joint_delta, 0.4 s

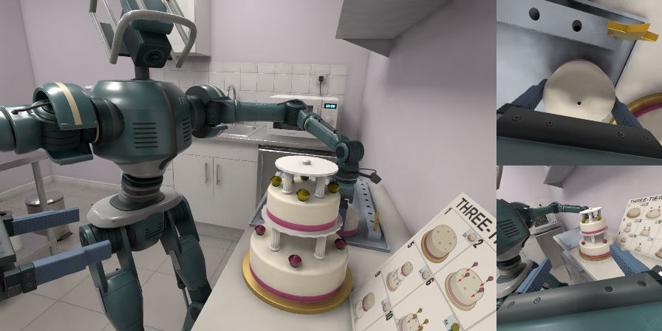R joints 61 87 -72 94 -5 78 -100, 394 -318 238, 8 99 -9, 100 -8 0, 110. L joints 91 54 -105 84 92 -76 52, 512 338 43, 1 0 -100, 37 -93 0, 108. Torso joints 430. Base. Camera 757 -429 438, -59 75 -30, 77 63 4

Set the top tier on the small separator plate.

R499501502500500500501500 L564506505522529441511490 T499 B500500500
